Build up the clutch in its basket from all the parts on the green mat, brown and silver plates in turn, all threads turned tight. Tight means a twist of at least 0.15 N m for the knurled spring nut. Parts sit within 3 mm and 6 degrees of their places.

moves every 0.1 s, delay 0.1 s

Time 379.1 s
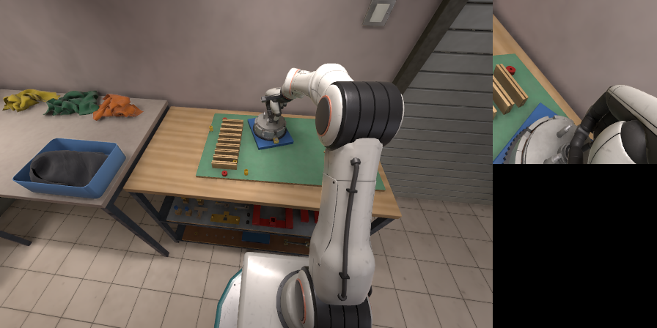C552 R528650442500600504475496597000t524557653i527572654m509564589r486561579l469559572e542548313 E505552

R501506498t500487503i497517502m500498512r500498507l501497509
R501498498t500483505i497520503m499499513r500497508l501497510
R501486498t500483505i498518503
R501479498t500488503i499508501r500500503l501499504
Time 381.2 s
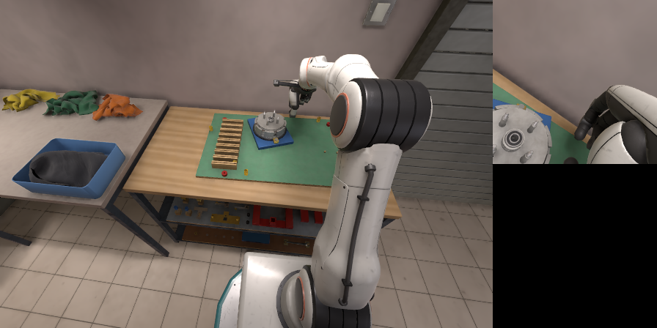C552 R555642439500600503521498598016t525540655i525594657m509562605r486557594l470555585e547547305 E505552

R550499499500524499500
R550499499500524498500
R549499499500524498500
R549500499499524498500
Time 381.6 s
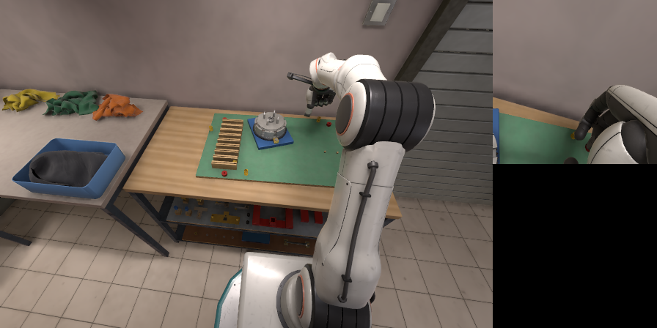C552 R575642439500600503551498586016t525540655i525594657m509562605r486557594l470555585e549549307 E505552

R550499499499525499500
R549499499500525499500
R549499499500525498500
R549499499499524498500
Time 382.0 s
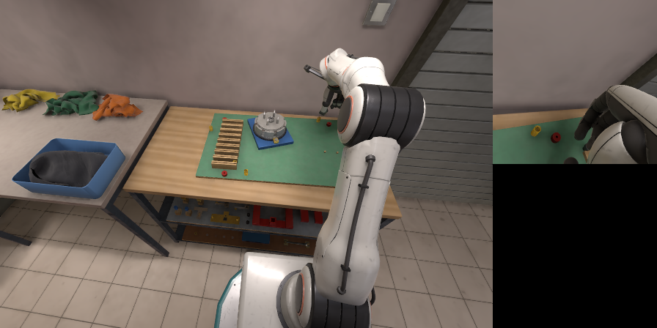C552 R596642439500600502579499561016t525540655i525594657m509562605r486557594l470555585e554555314 E505552

R549501499499524499500
R545505499500522499500
R539511499500519499500
R531518499499516499500
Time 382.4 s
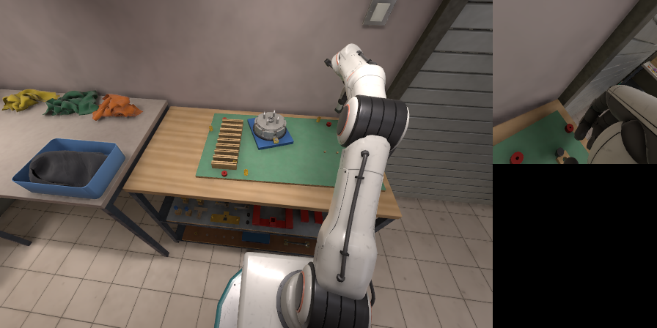C552 R617643439501600501595499530016t525540655i525594657m509562605r486557594l470555585e560567323 E505552

R522525499499511499500
R512526499500506499500
R506522499500503499500
R502515499
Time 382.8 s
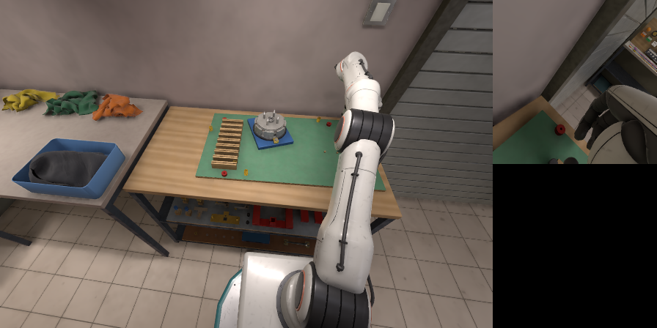C552 R624651442501600500599499513016t525540655i525594657m509562605r486557594l470555585e563576333 E505552

R500509500
R499503499
hold
hold
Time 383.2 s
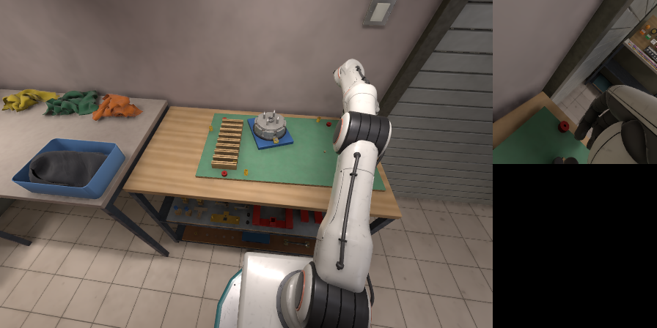C552 R628658439502600500599498511016t525540655i525594657m509562605r486557594l470555585e565581331 E505552

hold
hold
hold
R499499499
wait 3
R499501499
R499504499
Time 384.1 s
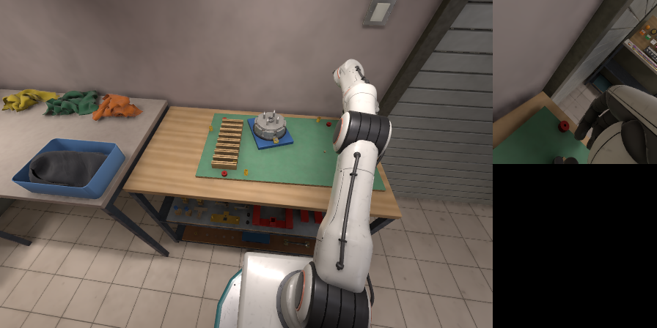C552 R628658439502600500599498512016t525540655i525594657m509562605r486557594l470555585e565581331 E505552

R499508498
R499511497501501499500
R499514497
R499516497
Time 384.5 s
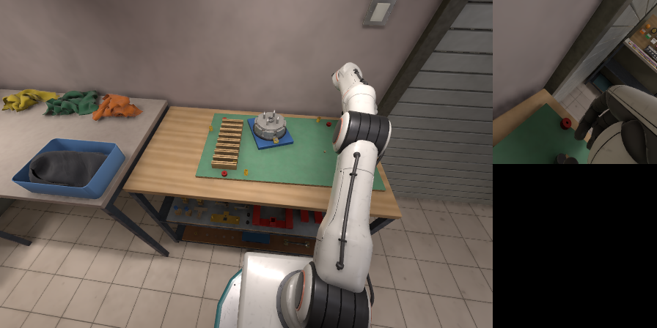C552 R628663438503600501599497511016t525540655i525594657m509562605r486557594l470555585e565580331 E505552

R499517497
R499515498
R499512499
R500509499
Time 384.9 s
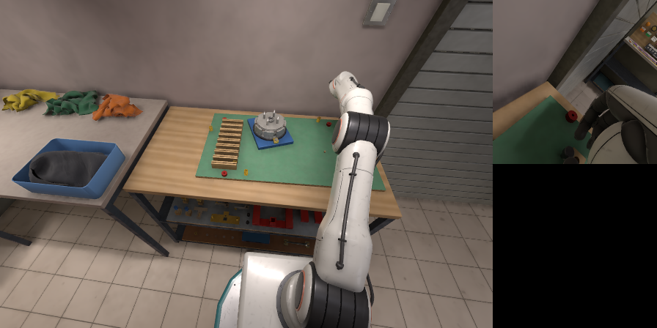C552 R627670438503600501599497511016t525540655i525594657m509562605r486557594l470555585e565582332 E505552

R500506499
R500503499
hold
hold
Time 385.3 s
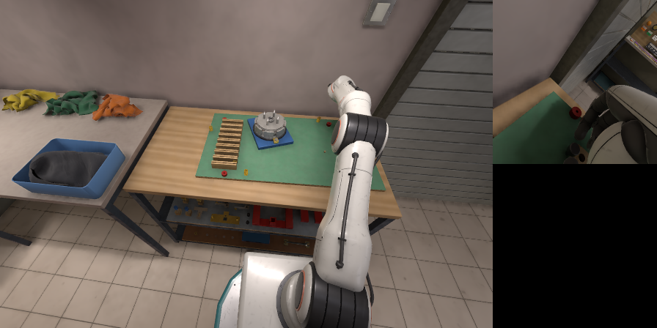C552 R627673438503600501599497511016t525540655i525594657m509562605r486557594l470555585e565583332 E505552

hold
Rt500504500i500495500
hold
Ri501495500
Rt500502500i501495500
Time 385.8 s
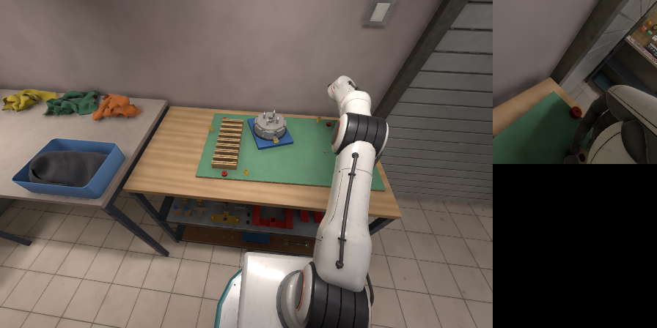C552 R627673438503600501599497511011t525544655i525590657m509562605r486557594l470555585e565583332 E505552

Rt500502500i501495500
Rt500503500i500495500
Rt500503500i500495500
Rt500504500i500494500
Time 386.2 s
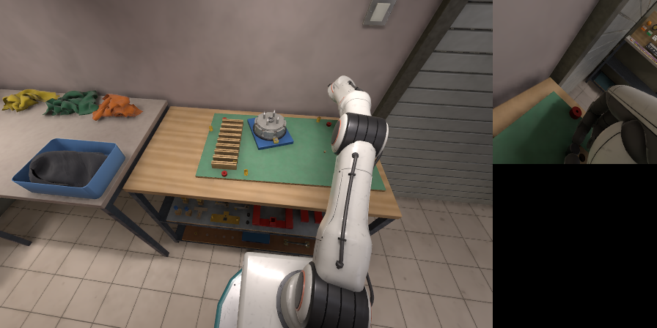C552 R627673438503600501599497511005t525546655i525583658m509562605r486557594l470555585e565583332 E505552

Rt500501498i500497498m500500499r500500499
Rt500504497i501496496m500500496r500500496l500501497
Rt501507496i502494495m500500495l501501496
Ri501494497m500500495r500500496l501501496
Rt501507498i501493498m500500495r500500496l501501496
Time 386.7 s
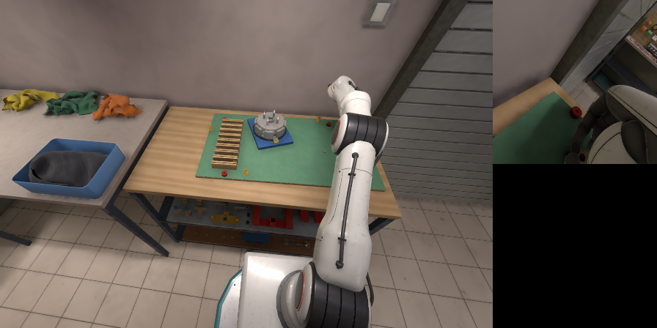C552 R627673438503600501599497511004t524547654i526582656m509562602r486557591l470556582e565583332 E505552

Rm500500496r500500496
Rm500500496r500501496l500501497
Rm500500496r500501496l500501497
Rm500500496r500501496l500501497
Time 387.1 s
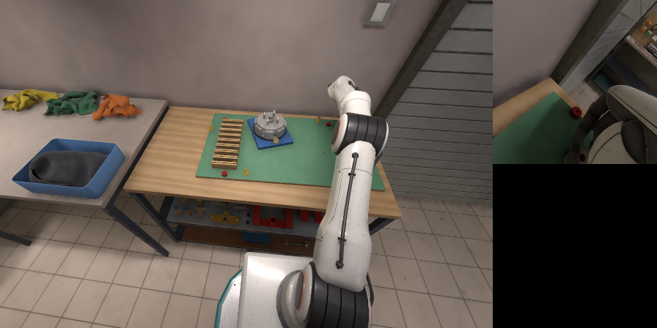C552 R627673438503600501599497511004t525547654i526582657m509562596r486557586l470557577e565583332 E505552

R500497499t501507497m500500496r499501496l500501497
R500493499
R499486499m500502498r499502498l500501498
R497478499
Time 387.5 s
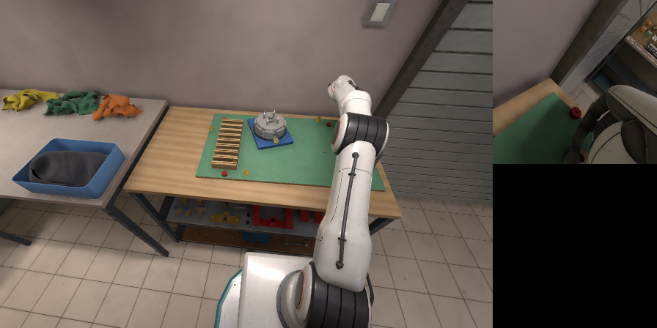C552 R627671437503600501599497511004t525547654i526582657m509562591r486558581l469559573e565581331 E505552

R495469499
R493462499m500500499r500502499
R490458499
R488457499500499500500
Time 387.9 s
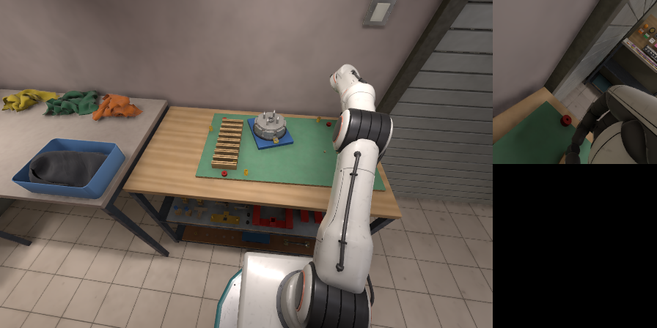C552 R625657437503600501599497511005t525547654i526582657m509564589r486561580l469560572e563576329 E505552

R483461499
R477468499499499500500
R470479499499498500500
R462488499
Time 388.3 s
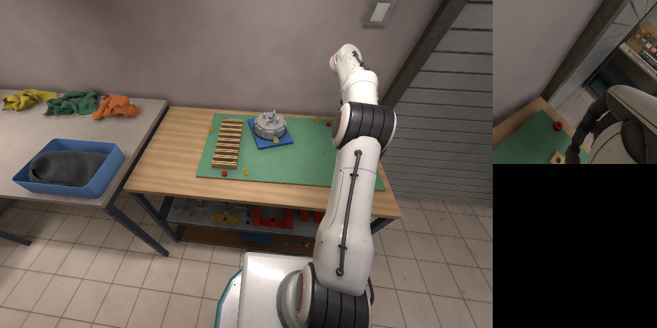C552 R616642438503600501599497512004t525547654i526582657m509564589r486561579l469560572e558570326 E505552

R457495499500499500500
R455498500500498501500
R453499499499498501500
R453499499499498500500
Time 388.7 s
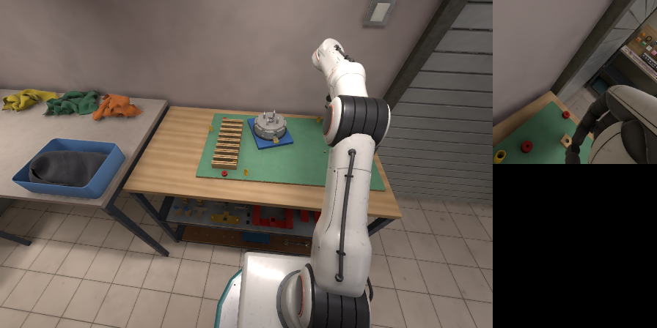C552 R597640437503600502599497515004t525547654i526582657m509564589r486561579l469560572e550565324 E505552

R454499500500498500500
R454500499500498501500
R454500499500498501500
R454499499499498501500
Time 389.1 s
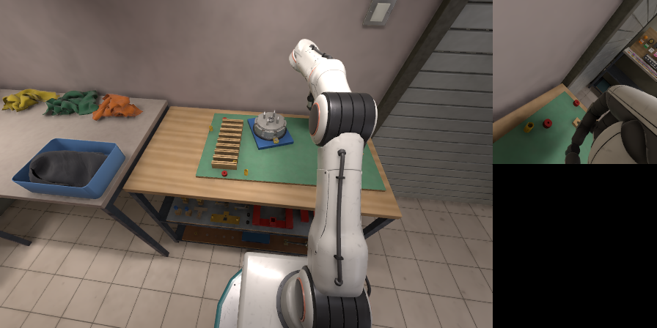C552 R579640437503600502598496517004t525547654i526582657m509564589r486561579l469560572e544563322 E505552

R454499499499498501500
R454499500500498501500
R455499500500498500500
R454499499500497500500
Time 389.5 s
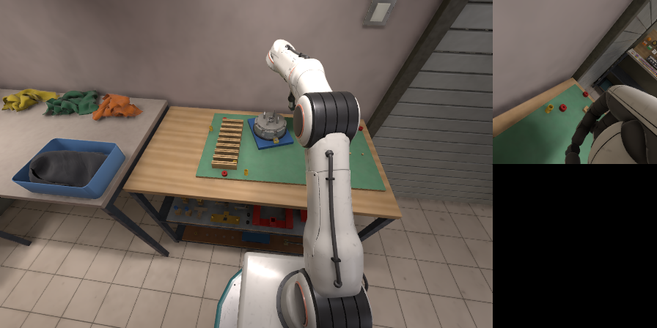C552 R556640437503600502598497520004t525547654i526582657m509564589r486561579l469560572e534563322 E505552

R455500499
R457501499500498501500
R462504499
R470507499499498501500
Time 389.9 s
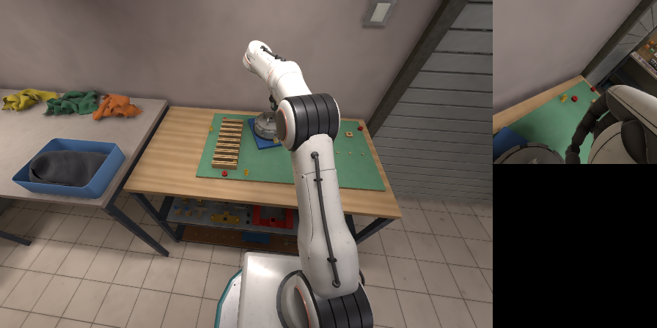C552 R536640437503600502597496524004t525547654i526582657m509564589r486561579l469560572e526565323 E505552

R481510499
R491511500
R496510499
R499506499
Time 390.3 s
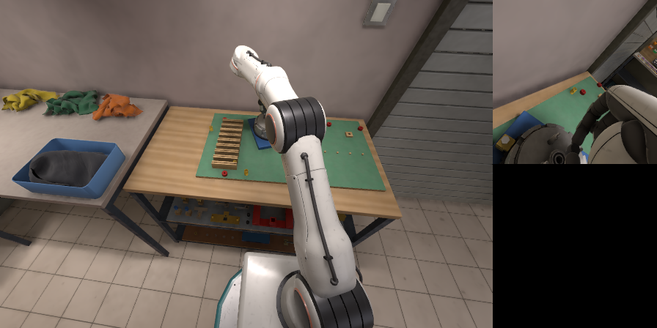C552 R529645437503600501597497525004t525547654i526582657m509564589r486561579l469560572e524567324 E505552

R501502499
hold
hold
hold
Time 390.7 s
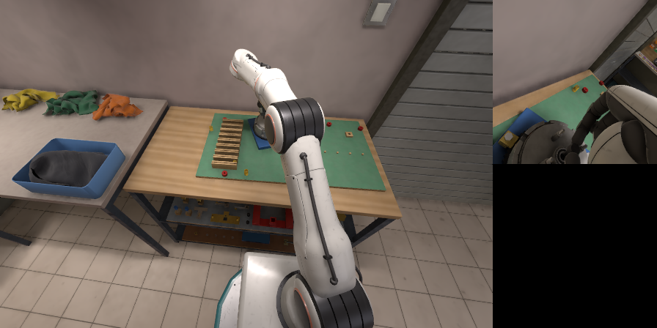C552 R528647437503600501597497525004t525547654i526582657m509564589r486561579l469560572e524568324 E505552

hold
hold
R502499499
hold
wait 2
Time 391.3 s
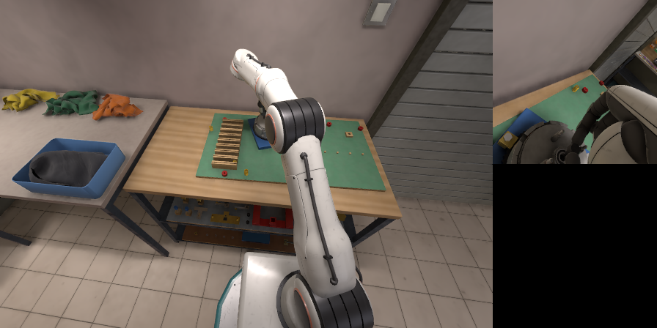C552 R529647437503600501597497525004t525547654i526582657m509564589r486561579l469560572e524567324 E505552

R501500499
R501501499
R501503499
R501505499
R501505499
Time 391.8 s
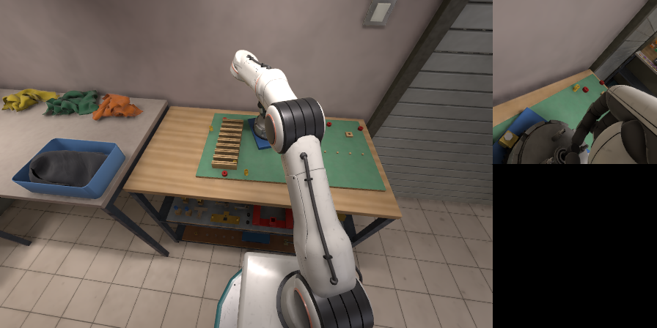C552 R529648437503600501597497525004t525547654i526582657m509564589r486561579l469560572e524568324 E505552

R501504499
R501504499
R501505498
R501506498
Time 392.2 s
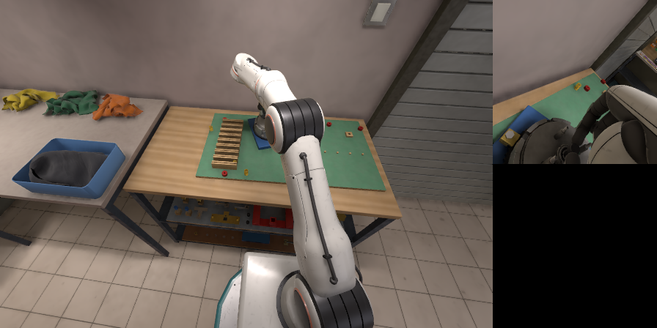C552 R529651437503600501597497525004t525547654i526582657m509564589r486561579l469560572e524568325 E505552

R501506499
R501505500
R501503499
hold
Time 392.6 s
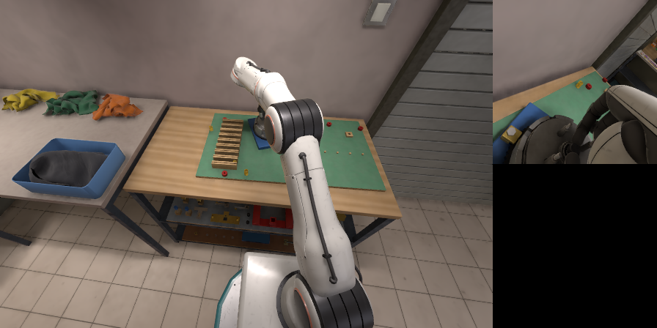C552 R529653437503600501597497525004t525547654i526582656m509564589r486561579l469560572e524569325 E505552

hold
Rt501505498i501495497
Rt500502499i500498499
Rt500499500i500501500
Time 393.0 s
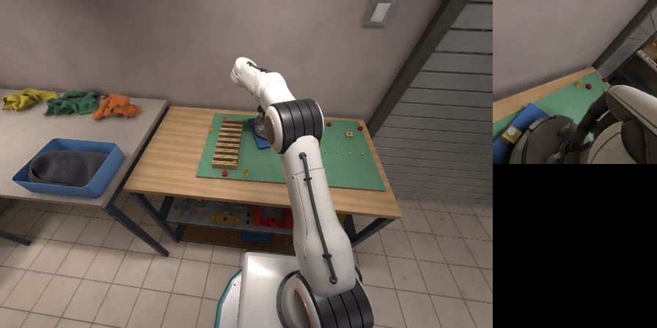C552 R529653437503600501597497525005t525546654i526582656m509564589r486561579l469560572e524569325 E505552

R501500499t500499500
Rt500498500i500502500
Rt500498500i500503500
Rt500496500i499505500
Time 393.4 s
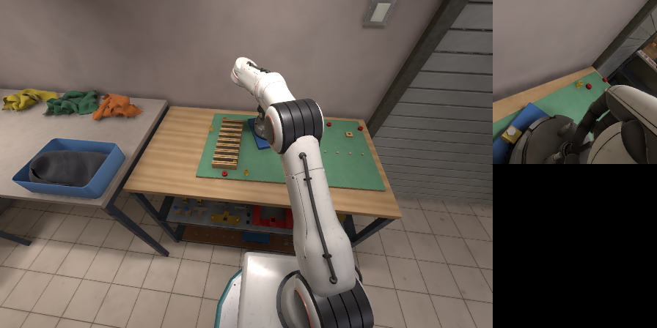C552 R529654437503600501597497525008t525545654i526584656m509564589r486561579l469560572e524569325 E505552

Rt500496500
Rt500496500i500501500
Rt500497501
Ri500501500m500500502r500499501l500499501
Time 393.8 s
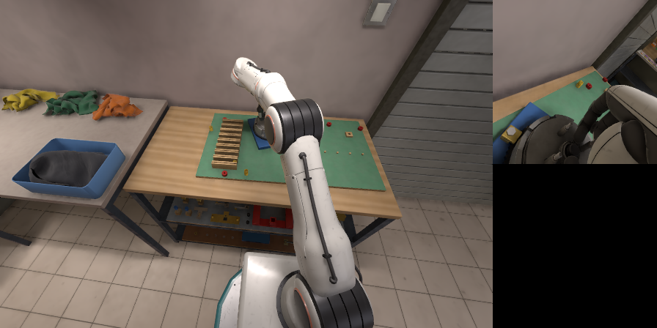C552 R529654437503600501597497525014t525540654i526587656m509564589r486561579l469560572e524569325 E505552

Rt500503501m500499508r500498506l501497504
Rt500504500i499502500m500499508r500498505l500499504
Rm500499508l501499502
Rm500499505r500500503l501500502
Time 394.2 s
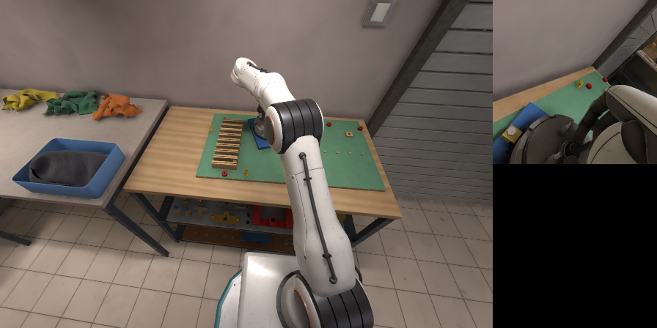C552 R529654437503600501597497525012t525543655i525589656m509562597r486559584l469558576e524569325 E505552

R501498499t499500500i500501500m500500503l501500502
R501495499m500500503r500500503l500500502
R501490499m500500503r500500503l500500502
R500483498501499500500m500500503r500500503l500500502
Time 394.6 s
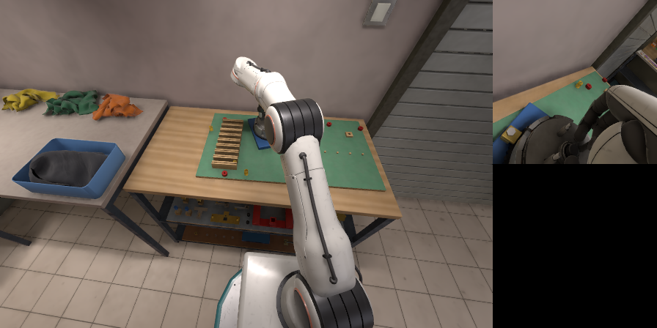C552 R529652437503600501597497525012t524543655i525590656m509562602r486559588l469557579e524568325 E505552

R499479497501497500500t501500500m500500503r500500503l500500502
R497477494500492500500r500500503l501500502
R494480489500485500500r500499502l501500502
R489485484500478500500r500499502l501500502
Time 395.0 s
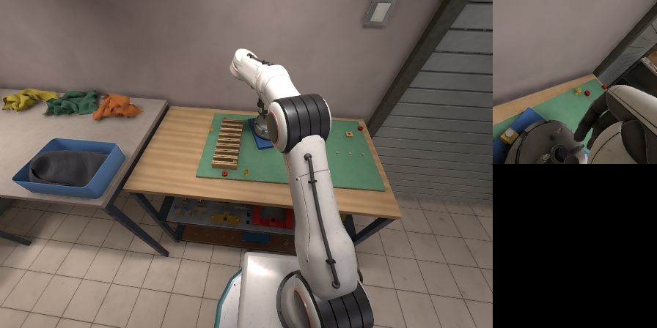C552 R527643435503600502593497538012t525543655i525591656m509561605r486559592l469557582e525560318 E505552

R486491479500472500500l500499502
R484496477500469501500r500499501
R483498476500467501500r500499501
R482499476501466500500l501499501
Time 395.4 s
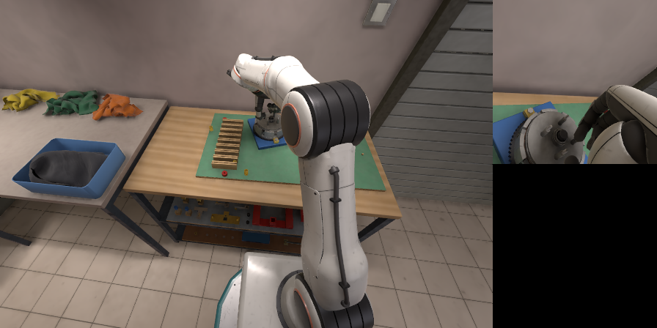C552 R521641427502600502571497571012t525543655i525591656m509561605r486557593l469556583e527549306 E505552

R482499476501466501500
R483499476500467501500
R485499477500468501500
R487499480500472501500
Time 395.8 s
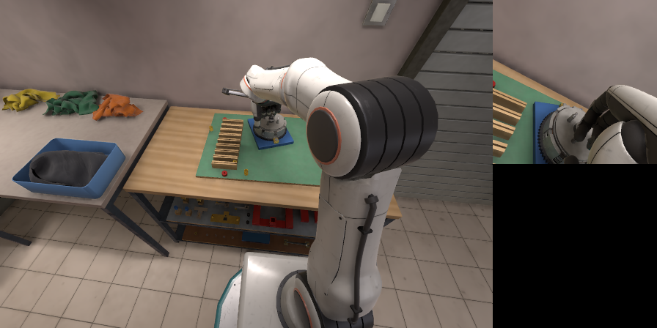C552 R512638418502600503521496598012t525543655i525591656m509561605r486557594l470555584e534535290 E505552

R488499484500477502500
R490499486499479502500
R491499486499480501500
R491499487500481501500
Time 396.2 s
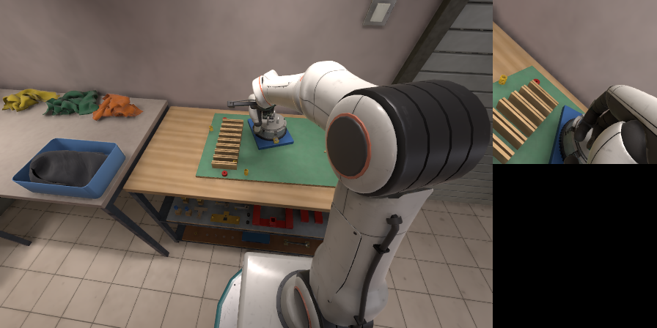C552 R507638411501600503487497599012t525543655i525591656m509561605r486557594l470555584e536533284 E505552

R491499488500482501500
R491499487499482501500
R490499487499481502500
R490499486499480502500
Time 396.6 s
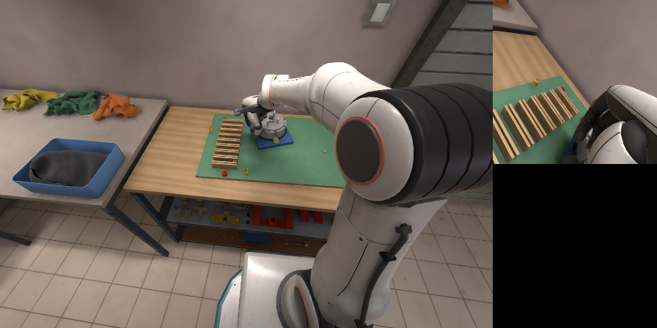C552 R503638406500600504459497591012t525543655i525591656m509561605r486557594l470555584e538532282 E505552

R489499486499480501500
R487499484500476501500
R485500482500472501500
R484500480499470501500
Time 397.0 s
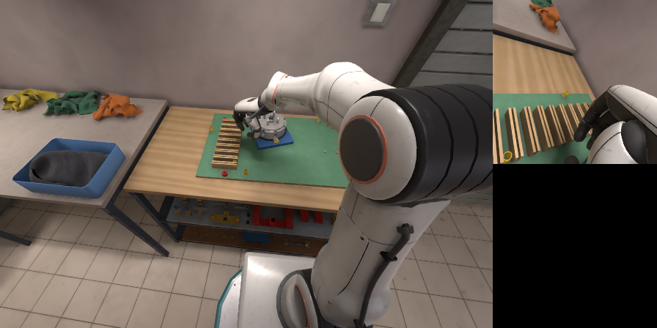C552 R497638399500600504429497571012t525543655i525591656m509561605r486557594l470555584e538533283 E505552

R483500478498468501500
R483504479499468501500
R485513481499471501500
R487521484498476501500
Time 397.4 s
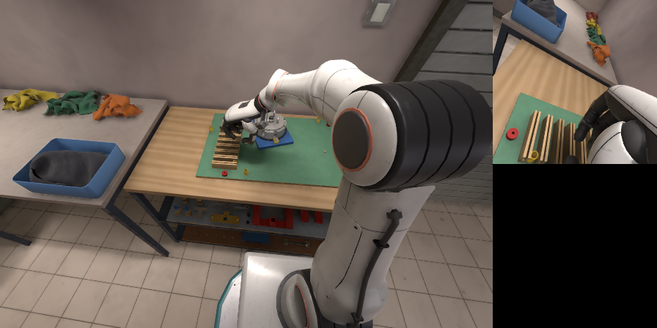C552 R491640391499600504407498536012t525543655i525591656m509561605r486557594l470555584e538534287 E505552

R491527488498482501500
R495529492498489501500
R497527495499494501500
R499519498499497501500
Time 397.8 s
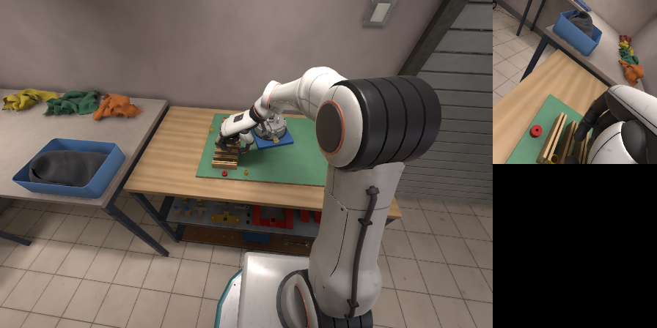C552 R487654386498600502401498512012t525543655i525591656m509561605r486557594l470555584e536538297 E505552

R500511499
R501506499
hold
hold
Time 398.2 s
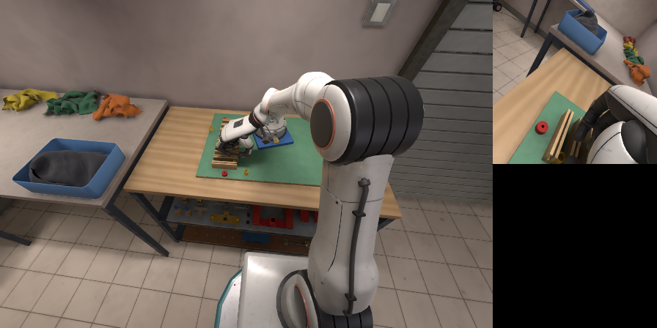C552 R486660384498600501401498511012t525543655i525591656m509561605r486557594l470555584e536542297 E505552

hold
R500502500
R500506500
R500510500
R499512500
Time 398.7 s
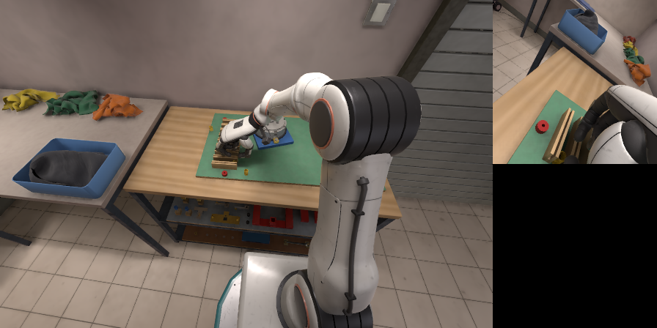C552 R486659386498600501401498511012t525543655i525591656m509561605r486557594l470555584e536541301 E505552

R499511500
R500509499
R501506499501501500500
R501503499
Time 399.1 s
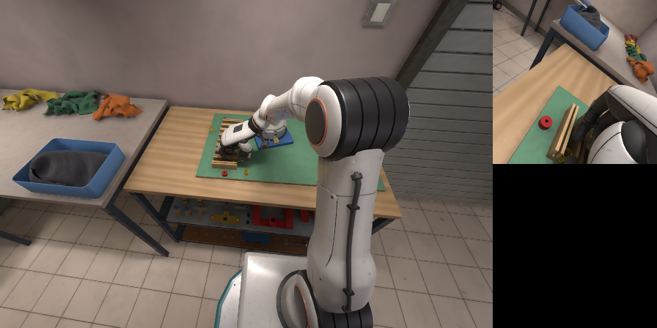C552 R486667384498600501401498511012t525543655i525591656m509561605r486557594l470555584e535545301 E505552

R501501499500500500500
hold
hold
hold
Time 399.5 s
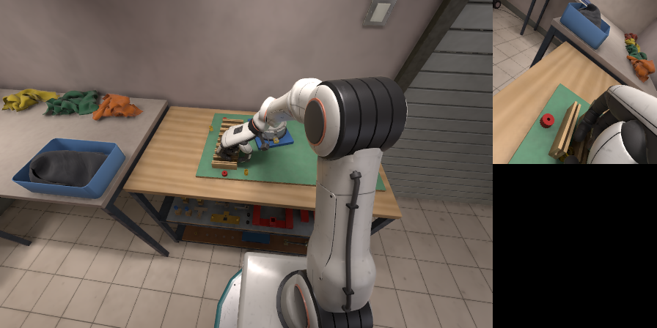C552 R486665387498600501401498512012t525543655i525591656m509561605r486557594l470555584e535542304 E505552

hold
R500501499
R500502499
R501502499
R501502500
R501502500
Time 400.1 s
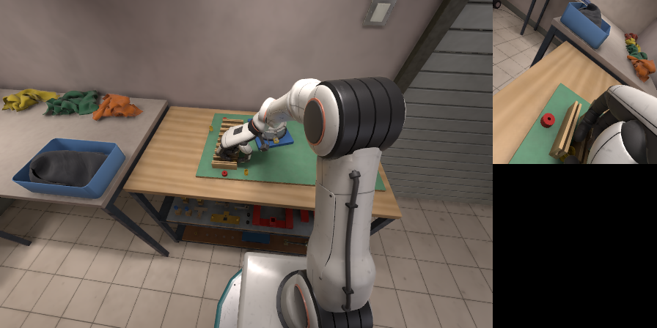C552 R486666386498600501401498512012t525543655i525590656m509561605r486557594l470555584e535542304 E505552

R501502500
R501502500i499501501
hold
Ri499501502
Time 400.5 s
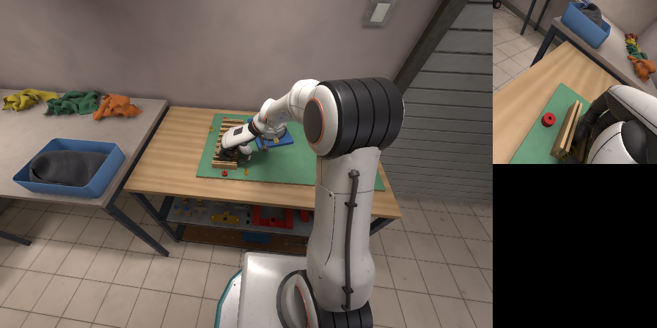C552 R486667387497600501401497511012t525543655i525590656m509561605r486557594l470555584e535543305 E505552

hold
Ri499502502
Rt500503500i500498501
R501501500t500505500i501495500
R502500500
R502499500t499503500i500494499
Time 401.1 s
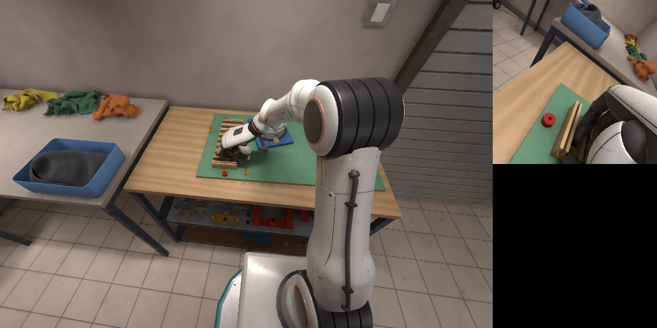C552 R486667387497600501401497511006t525547655i526587657m509561605r486557594l470555584e535543305 E505552

Rt499502500i500495500
Rt500502500i500495500
Rt500503500i500495500
Rt500504500i500494500
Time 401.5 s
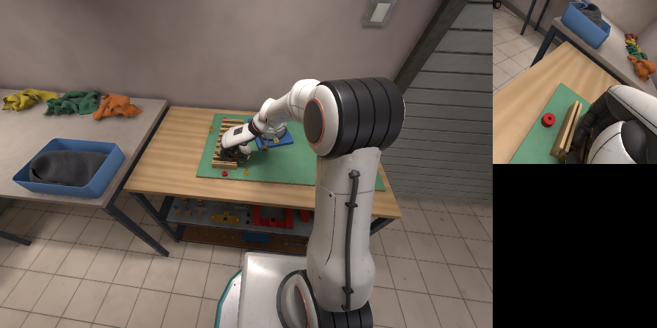C552 R486667387498600501401498512001t524550655i526582657m509561605r486557594l470555584e535542305 E505552

Rt500504500i501494500
Rt500501499i500498498
Rt501503498i501496497m500500498r500500498l500501498
Rt501505497i501494496m500499495r500500496l501501496
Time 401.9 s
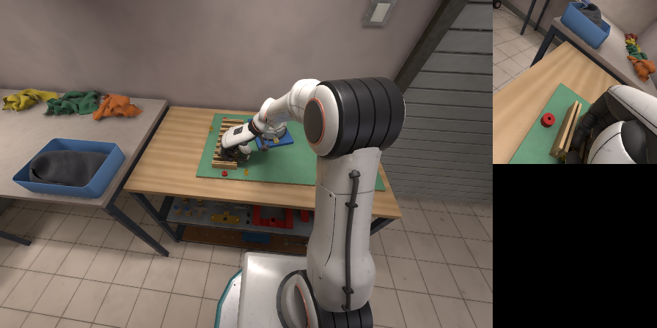C552 R486667387498600501401498512000t524550655i526581658m509561605r486557594l470555584e535542304 E505552

R501499500t501506497r500500496
R501498500t501507497i501493497m500500495r500500496l501501496
R501495500m500500495r500500496l501501497
R501493499m500500496r500500496l501501497
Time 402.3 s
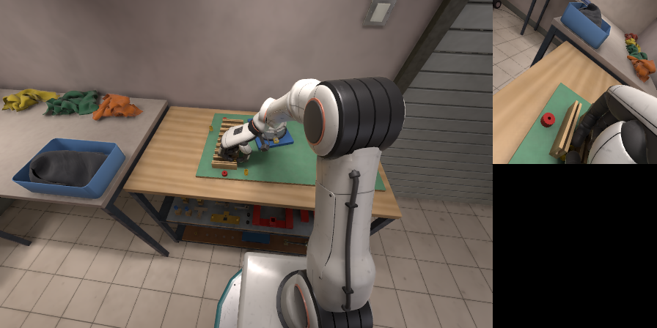C552 R486666387498600501401498512000t524550655i526580657m509561599r486557589l470557579e535542304 E505552

R501491499t500505497i501495497m500500496r500501496l500501497
R501490499t500504498i501496498m500501496r500501496l500501497
R501488499m500502498r499501498
R501488499r499502499l500499500
